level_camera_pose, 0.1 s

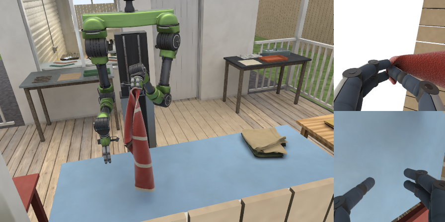R -390 911 1162, 12 87 -48, 21 -50 -84, 50, tips 0 -34 146, 12 33 147, -12 32 147. L -162 406 1044, 6 -26 -96, 2 97 -26, 0, tips 0 6 142, 12 -6 144, -12 -6 145. Base. Camera 1857, -2 45 89, 100 4 0
R403728541512587452521450416050t500500500i500500500m500500500 L460602511506474404502597474000t500500500i500500500m500500500 B500500500

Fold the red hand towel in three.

L458602511521475406506597475000t500483490i500514493m500514493
